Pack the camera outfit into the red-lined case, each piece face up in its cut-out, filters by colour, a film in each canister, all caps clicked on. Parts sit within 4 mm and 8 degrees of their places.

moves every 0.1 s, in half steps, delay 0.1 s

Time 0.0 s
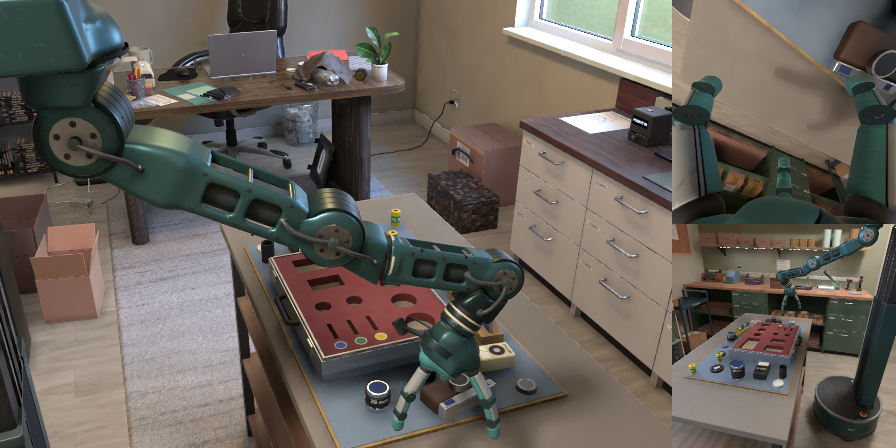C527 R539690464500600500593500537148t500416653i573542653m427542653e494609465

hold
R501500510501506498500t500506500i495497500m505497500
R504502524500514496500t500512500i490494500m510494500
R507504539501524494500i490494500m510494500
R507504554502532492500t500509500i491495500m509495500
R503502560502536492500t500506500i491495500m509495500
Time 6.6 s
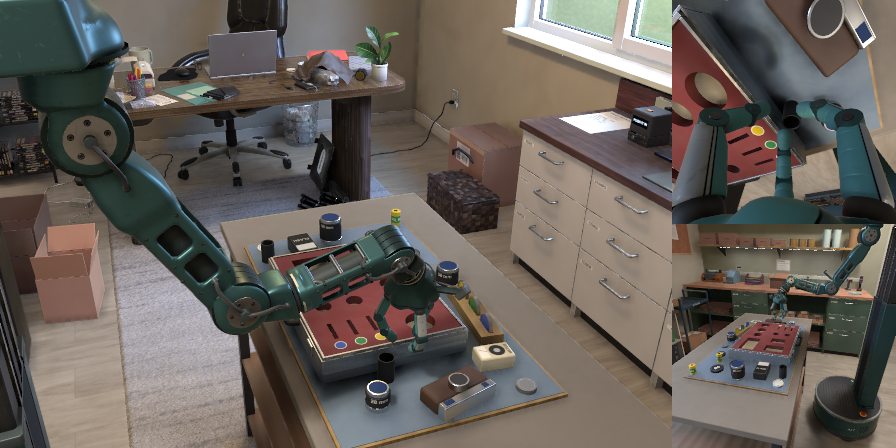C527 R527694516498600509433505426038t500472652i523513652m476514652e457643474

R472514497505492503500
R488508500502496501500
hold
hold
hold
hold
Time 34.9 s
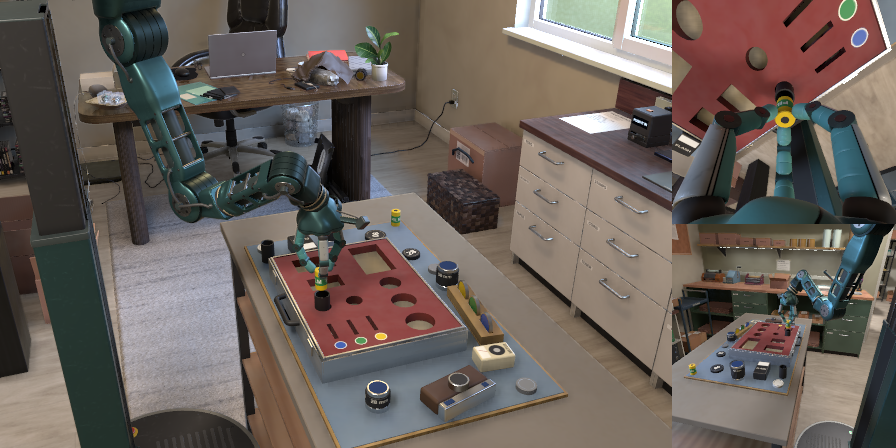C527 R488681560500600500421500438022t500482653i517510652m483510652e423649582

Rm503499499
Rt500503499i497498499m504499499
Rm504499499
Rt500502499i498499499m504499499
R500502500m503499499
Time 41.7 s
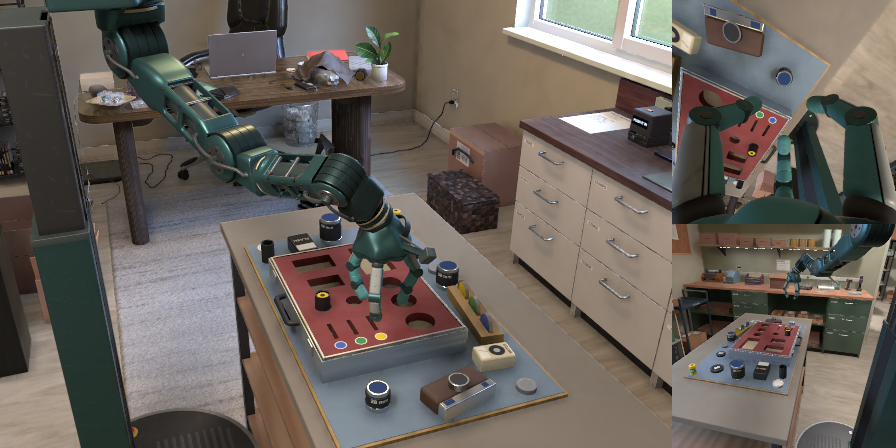C527 R515664498500600500404500471060t500462653i534519652m467519653e452613540

R500540500e500540500
R499540502e502540501
R501536503e502538501
R502534501e502538501
R500538500e500540500
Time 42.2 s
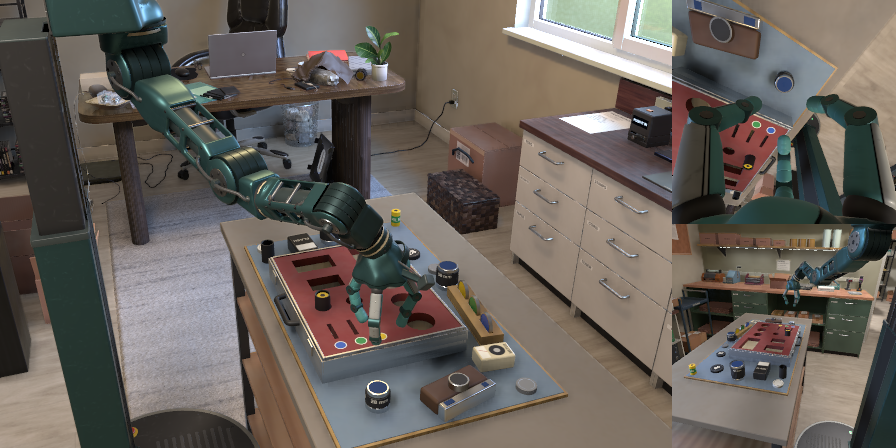C527 R515673498500600500404500471060t500462653i534519652m467519653e452621540

R500540500e500540500
R500542500e500540500
R500540500e500540500
R500538500e500540500
R500536500e500540500
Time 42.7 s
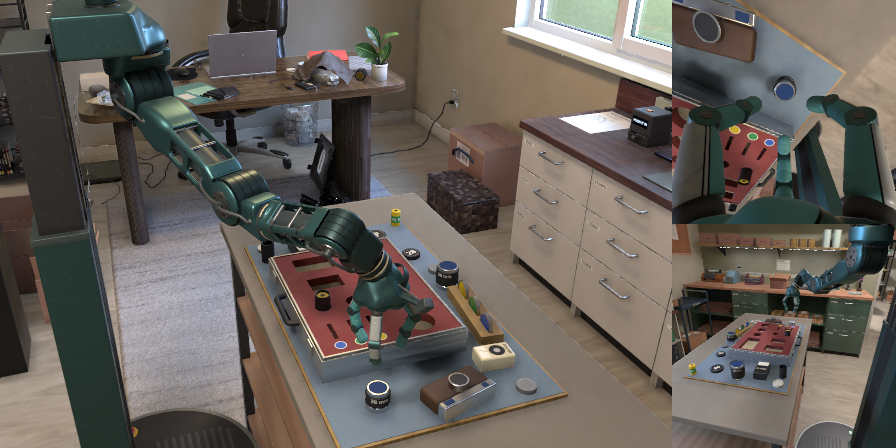C527 R515684498500600500404500471060t500462653i534519652m467519653e452632540

R500540500e500542500
R499542502e500544500
R499540502e500542500
R500532500e500538500
R500522500e501532498
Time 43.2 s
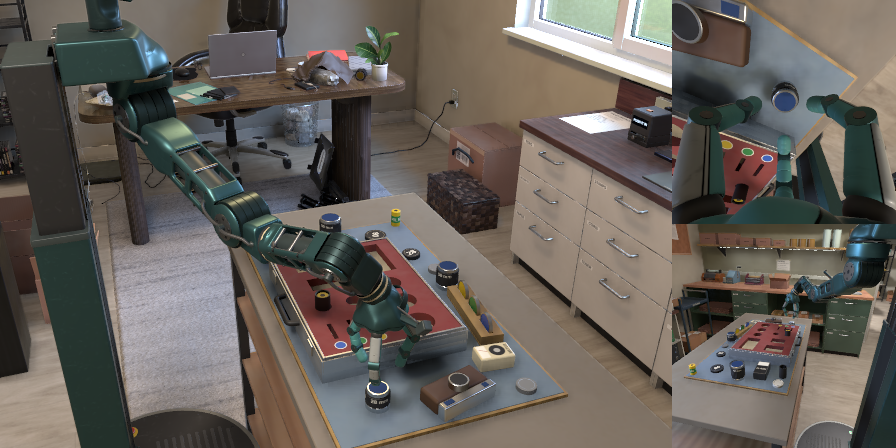C527 R515695498500600500404500471060t500462653i534519652m467519653e452644540

R500510500
hold
hold
hold
hold
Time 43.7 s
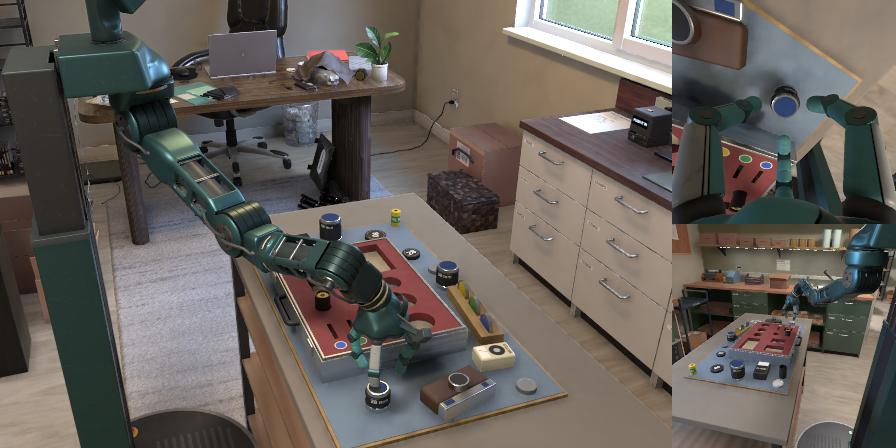C527 R515698498500600500404500471060t500462653i534519652m467519653e453647540

R499504502
R499506502
hold
R500502500
hold
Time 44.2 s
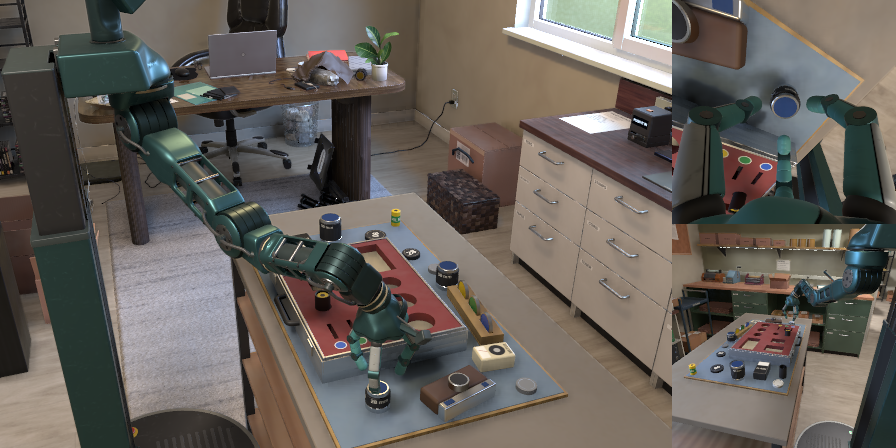C527 R515699498500600500404500471060t500462653i534519652m467519653e452648540

hold
hold
R498516499500502500500
R497532498
R497538498
R498534499
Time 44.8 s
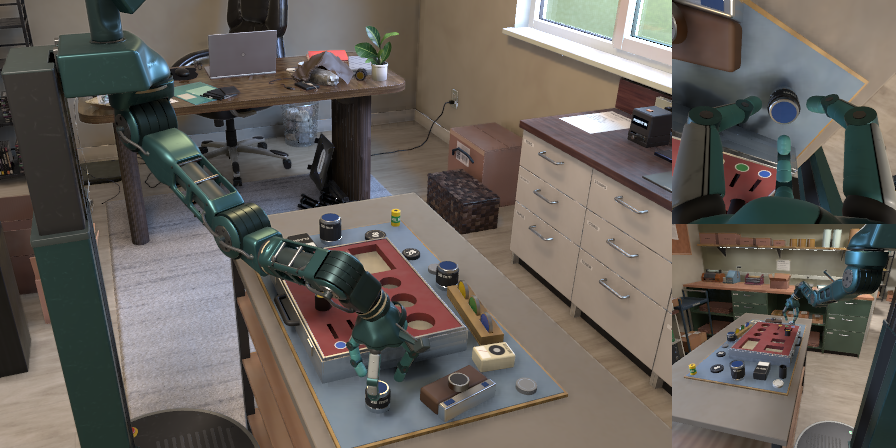C527 R514703497500600500404500472060t500462653i534519652m467519653e452649540

R500526500500500500500
R499520502
hold
R500504500
hold
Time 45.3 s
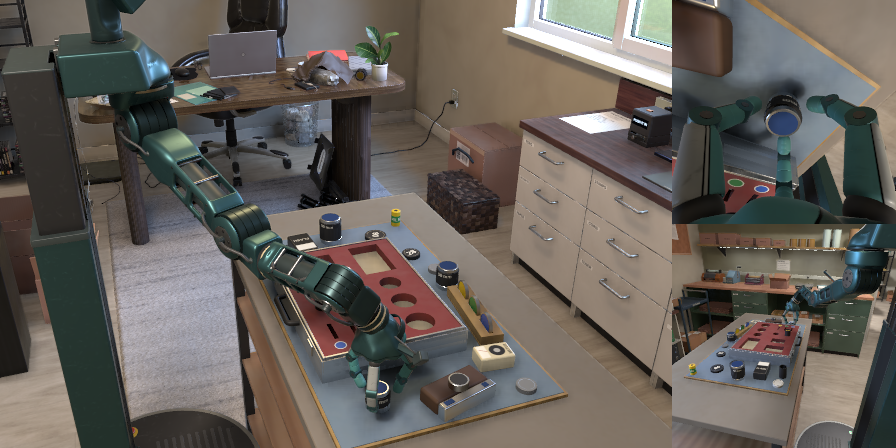C527 R514709497500600500404500472060t500462653i534519652m467519653e452649540

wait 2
Rt500506500i495497500m505497500
Rt500511500i491495500m509495500
Rt500503499i497498499m504498499
Rt500508498i490494497m510494497
Rt500501500i497499500m501500500
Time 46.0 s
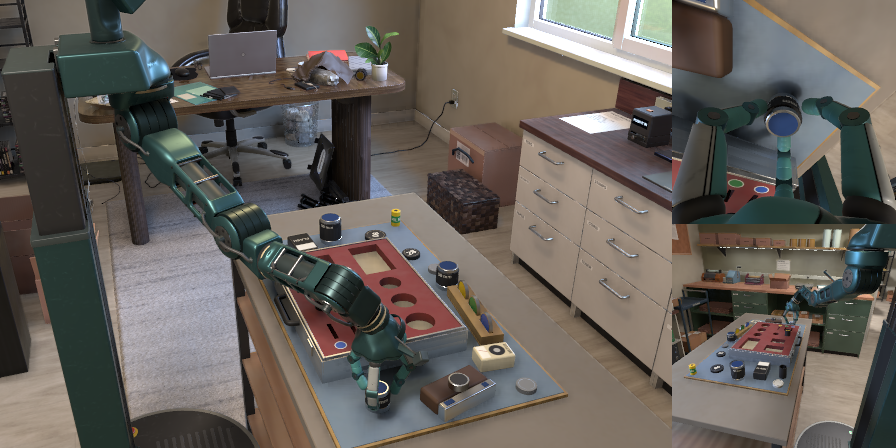C527 R514709497500600500404500472046t500469653i528516652m473516653e452649540

Rt500499501m499501501
Rt500502499i498499500m503498499
Rt500508497i491495497m511493496
Rt500514495i485491493m518490493
Ri484491493m517490493
Rm516491493
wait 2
R501486503
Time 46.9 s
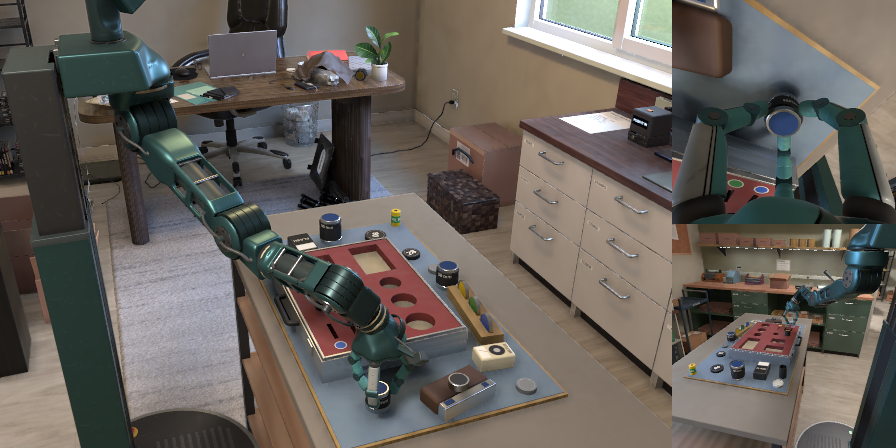C527 R514709497500600500404500472041t500471652i524514651m476514652e452649540

R501472503
R501450510500498500500
R503434523500496500500
R505430543500494500500
R507438562500490500500
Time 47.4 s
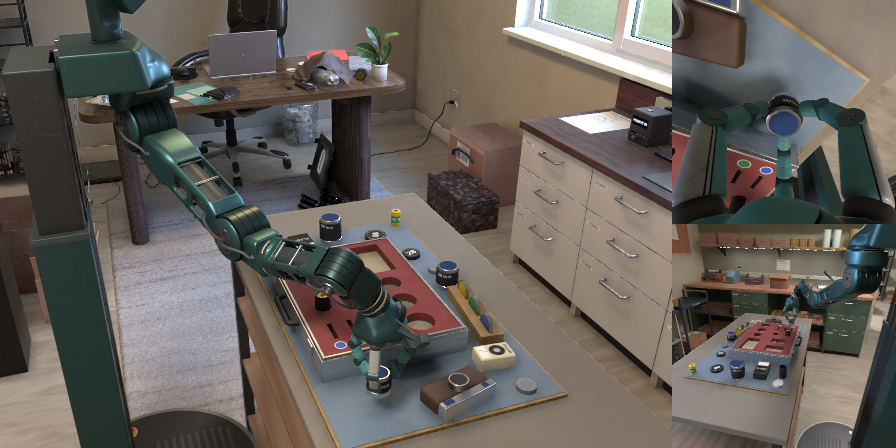C527 R515697501500600500405500470041t500471652i524514651m476514652e452652543

R510456581500488500500
R513474594502486501500
R514490600501484503500
R513496602502484501500
R513500602500484500500
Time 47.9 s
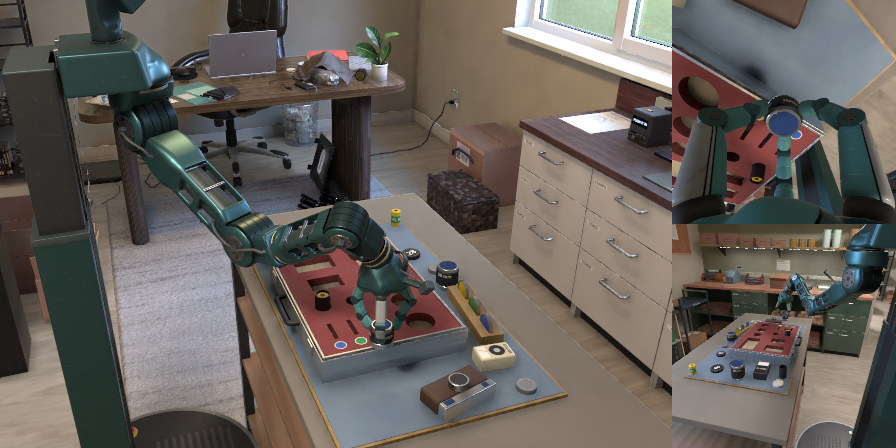C527 R517689521500600500409500459041t500471652i524514651m476514652e455660552

R512498601500484500500
R512498601502484501500
R513498599502484501500
R514500600500484500500
R513500602500484500500
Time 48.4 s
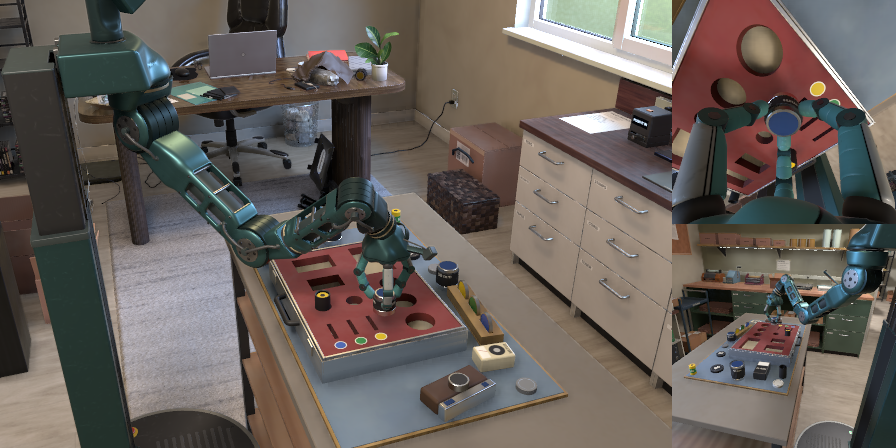C527 R521689548500600500416500446041t500471652i524514651m476514652e457667566

R513500602502484501500
R513500599502484501500
R510506588500486500500
R509510573501490498500
R507508551501492498500
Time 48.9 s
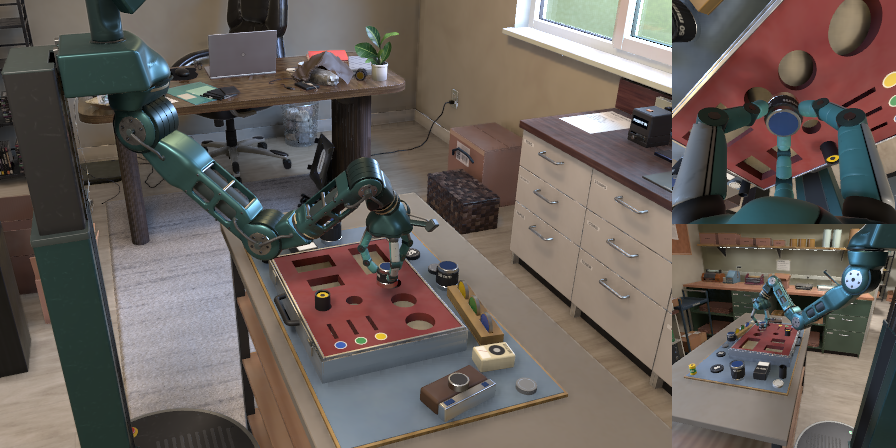C527 R524690575499600499425499434041t500471652i524514651m476514652e460671579

R503506530
R502504513502498501500
Ri486490493m516492493
Ri486490493m516492493
Ri486490493m516492493
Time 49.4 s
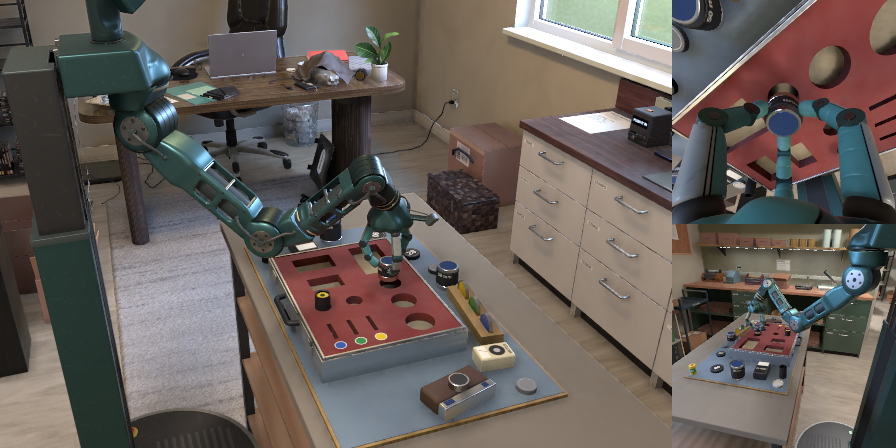C527 R525692583500600500427500432041t500471652i524514651m476514652e460672583

Ri486490493m516492493
Ri486490493m516492493
Ri486490493m516492493
Ri486490493m516492493
Ri486490493m516492493
Ri486490493m516492493
Ri486490493m516492493
R502504501i486490493m516492493
R504508500498500499500i486490493m516492493
R504510500i486490493m516492493
R504508500i486490493m516492493
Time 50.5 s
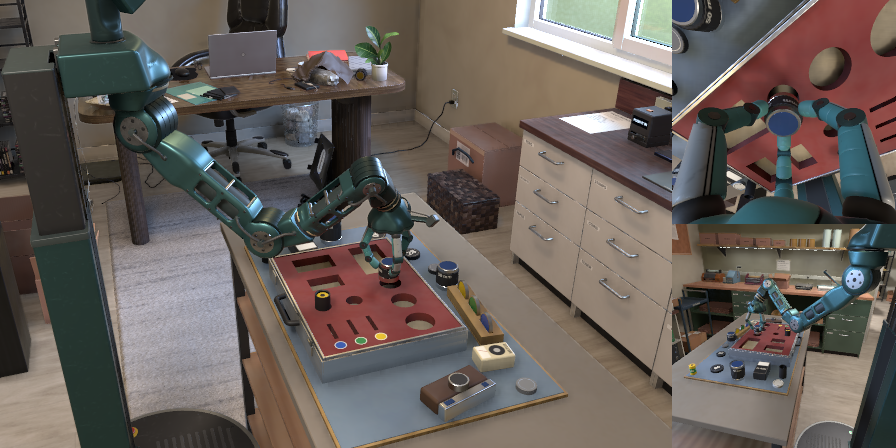C527 R526693582500600500427500432040t500471652i524514651m475514652e460672583

R503506499i486490493m516492493
R500506500i486490493m516492493
R500508500i487490493m516492493
R500512500i487490493m516492493
R500514500i487490493m516492493
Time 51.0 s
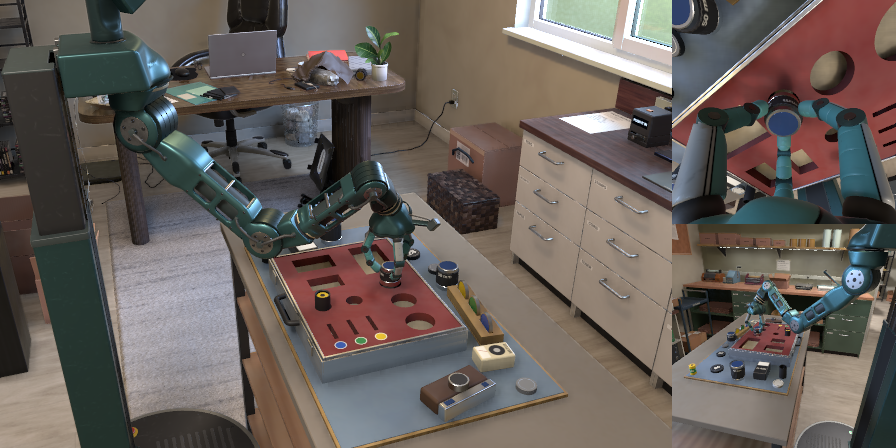C527 R526695582500600500427500432040t500471652i524514651m475514652e459672583

R500518500i487490494m516492493
R500518500i487490494m516492493
R499518502i487490494m516492493
Ri487490494m516492493
Ri487490494m516492493
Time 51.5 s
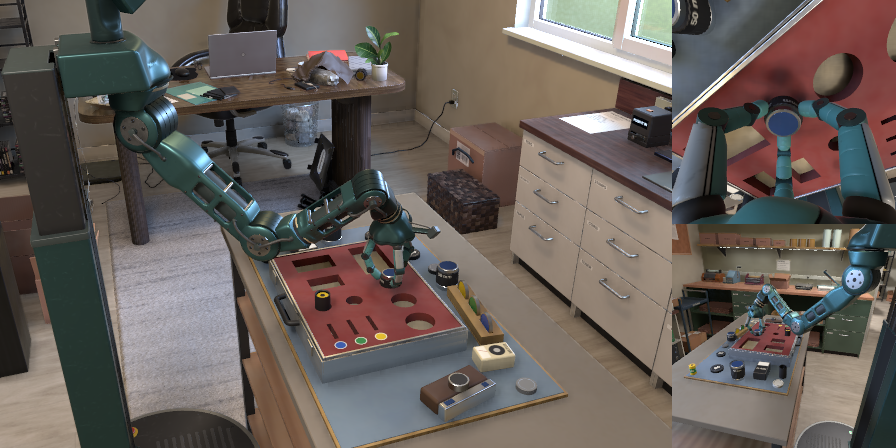C527 R527700582500600500427500432040t500471652i524514651m476514652e457674584

R500500500i487490494m516492493
Ri487490494m516492493
Ri487490494m516492493
Ri487489494m516492493
Rt500509497i490492496m512494496
Rt500503499i497497499m504498499
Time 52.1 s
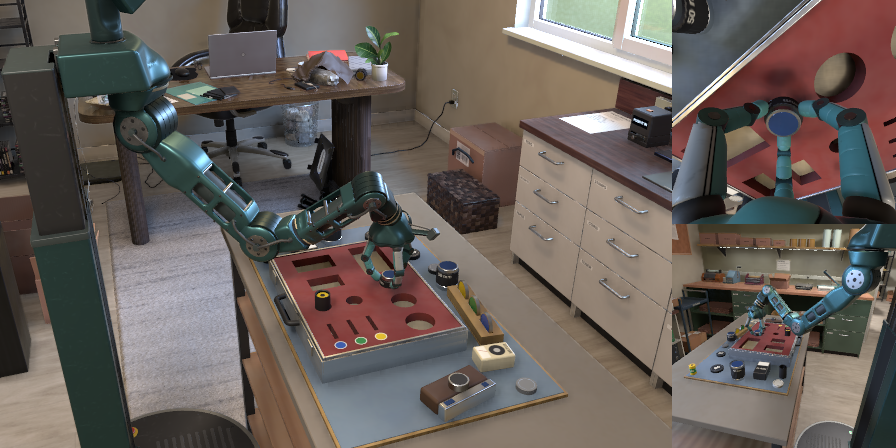C527 R526700582500600500427500432040t500471652i524514651m476514652e457674584

Rt500499500i501500500m499500500
Rt500499500
Rt500498500i501501500m499501500
Rt500498500i502501500m498501500
Rt500497500i502501500m497502500
Rt500498500m498501500
Rt500498500i502501500m497501500
Ri502501500
Rm498501500
Rt500499500i502501500
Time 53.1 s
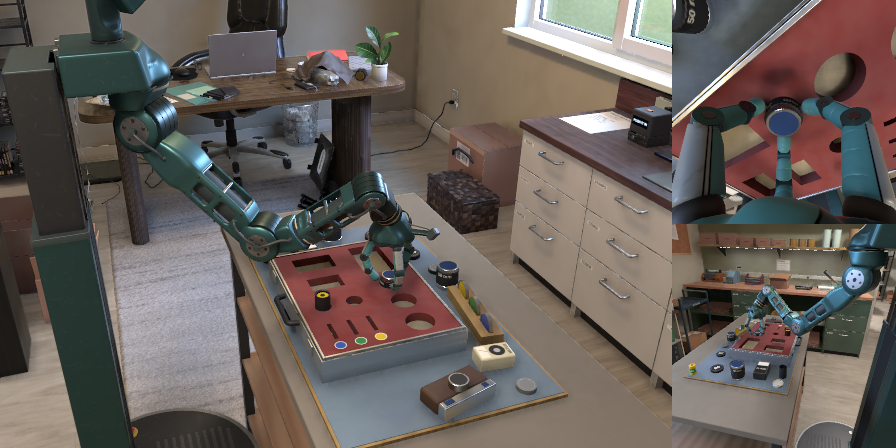C527 R526700582500600500427500432052t500465652i529517652m470517652e457674584

Ri501501500
Ri501501500
Ri501500500
R500498500t500498500i502501500m498501500
R500486500
R501472503
R503456511
R508446526i501500500
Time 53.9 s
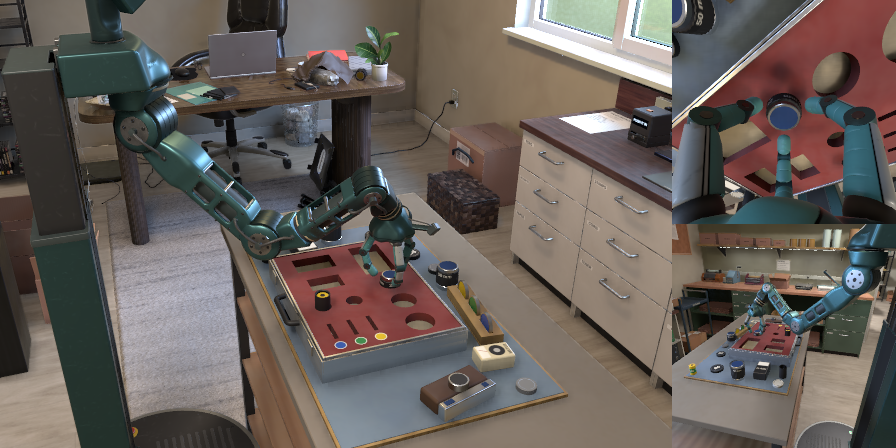C527 R526696583500600500427500432058t500463652i532519652m468519652e458673584

R516452547500502500500
R522470567500504500500
R528490585500506500500
R532506594500506500500
R533514597500506500500
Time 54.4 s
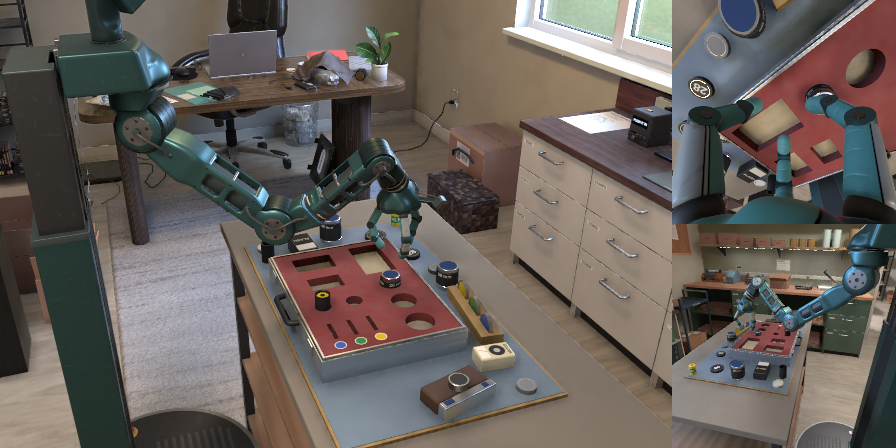C527 R532688599500600500425500434058t500463652i533519652m468519652e464668591

R531516596500506500500
R531516596501506498500
R532518594501506498500
R531528589
R525540578501504498500
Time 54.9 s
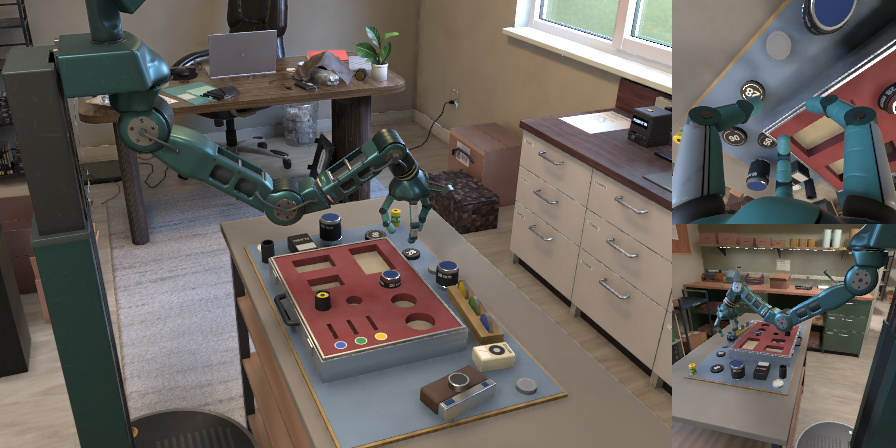C527 R541693625500600500421499438058t500463652i533519652m468519652e467664605

R519554558
R512558538501502498500
R507546519
R503532507
hold
